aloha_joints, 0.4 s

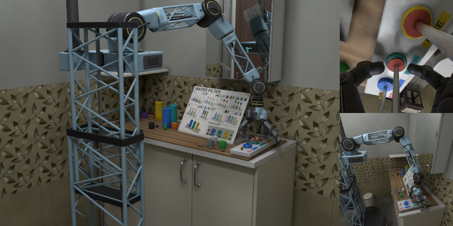R joints 14 77 -29 86 44 34 12, 606 -398 916, -14 -3 -99, 26 -96 0, 45, tips 0 -36 158, 30 120 161, 0 32 160, -30 121 160. Torso joints 852. Base. Camera -1349 -1188 1493, 81 55 -20, 56 -83 0
[0.241, 1.351, -0.498, 1.495, 0.773, 0.595, 0.210, 0.29, 0.000, -0.036, 0.158, 0.030, 0.120, 0.161, 0.000, 0.032, 0.160, -0.030, 0.121, 0.160, 0.852, 0.000, 0.000, 0.000]

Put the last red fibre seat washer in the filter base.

[0.208, 1.282, -0.521, 1.586, 0.782, 0.602, 0.265, 0.40, 0.000, -0.043, 0.167, 0.030, 0.124, 0.157, 0.000, 0.041, 0.169, -0.030, 0.124, 0.157, 0.852, 0.000, 0.000, 0.000]
